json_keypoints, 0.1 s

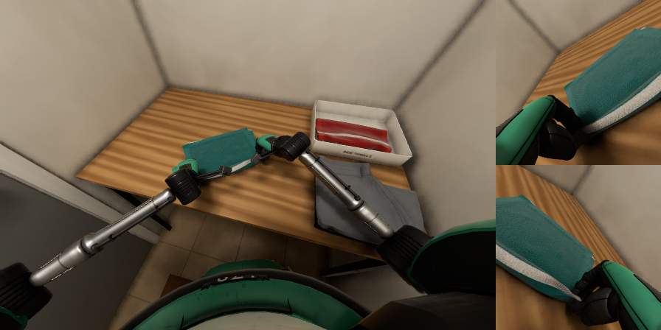R 499 -130 33, 13 5 -99, 94 30 14, 3, tips 19 42 123, 20 62 127, 3 57 126, -12 54 122, -28 56 109. L 427 112 32, 14 5 -99, -95 -26 -14, 0, tips 17 -45 122, 20 -60 127, 4 -55 125, -13 -50 121, -28 -52 109. Base. Head -7 49. Camera 101 -31 529, 59 -7 -80, -12 -99 -1
{"right": {"points": [484.0, -135.6, 152.0, 488.7, -133.3, 31.6, 509.9, -126.4, 34.6], "thumb": [18.8, 41.7, 123.4], "index": [20.4, 61.5, 126.8], "middle": [3.3, 56.9, 125.5], "ring": [-12.3, 54.3, 121.7], "little": [-27.7, 55.9, 109.1]}, "left": {"points": [410.7, 106.5, 151.1, 417.5, 109.9, 30.9, 436.6, 115.1, 33.8], "thumb": [16.9, -45.1, 122.3], "index": [20.3, -59.9, 126.8], "middle": [4.3, -55.2, 125.1], "ring": [-12.8, -50.0, 121.4], "little": [-28.0, -51.8, 109.4]}, "base": [0.0, 0.0, 0.000], "head": [-0.119, 0.852]}

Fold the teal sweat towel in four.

{"right": {"points": [484.3, -134.9, 152.2, 482.7, -134.7, 31.2, 512.5, -125.3, 34.9], "thumb": [13.8, 33.7, 124.4], "index": [21.4, 57.5, 124.8], "middle": [4.3, 58.9, 125.5], "ring": [-12.4, 58.2, 121.7], "little": [-27.7, 59.9, 109.1]}, "left": {"points": [410.8, 106.6, 151.1, 417.5, 109.9, 30.9, 436.6, 115.2, 33.8], "thumb": [20.9, -78.2, 102.2], "index": [19.6, -33.1, 114.4], "middle": [4.9, -44.8, 119.7], "ring": [-12.8, -50.8, 121.4], "little": [-27.9, -51.8, 109.4]}}
